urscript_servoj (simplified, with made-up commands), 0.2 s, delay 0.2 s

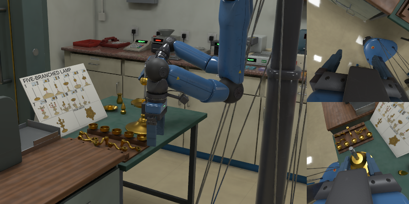R joints 12 -4 115 46 -92 -63, 475 -137 237, 35 65 -67, 88 -48 -1, 49. L joints 46 -9 124 0 -115 -46, 277 419 186, 0 0 -100, 0 -100 0, 94. Torso joints 729. Base. Camera -34 1625 673, 25 -93 -28, -96 -26 2
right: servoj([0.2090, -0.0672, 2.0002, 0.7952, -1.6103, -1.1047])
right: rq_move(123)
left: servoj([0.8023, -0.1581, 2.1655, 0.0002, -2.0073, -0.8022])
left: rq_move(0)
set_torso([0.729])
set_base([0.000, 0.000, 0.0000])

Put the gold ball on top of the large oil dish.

right: servoj([0.2101, -0.0979, 1.8437, 0.7968, -1.4746, -1.2337])
right: rq_move(150)
left: servoj([0.8035, -0.1587, 2.1656, 0.0005, -2.0066, -0.8032])
set_base([0.000, 0.000, 0.0001])
